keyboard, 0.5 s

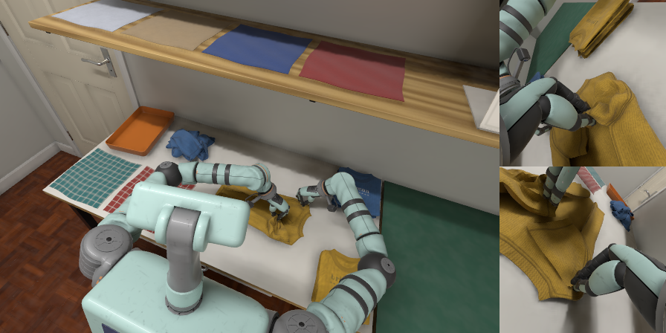R 251 827 568, -1 100 0, -89 -1 46, 0, tips 9 34 104, 17 36 103, 3 44 104. L 140 798 487, -1 100 0, -96 -1 28, 0, tips 13 -31 105, 18 -43 106, 3 -42 106. Base. Camera 1641, 4 74 67, 100 -5 0

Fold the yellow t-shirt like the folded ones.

L> d9 r8 w16
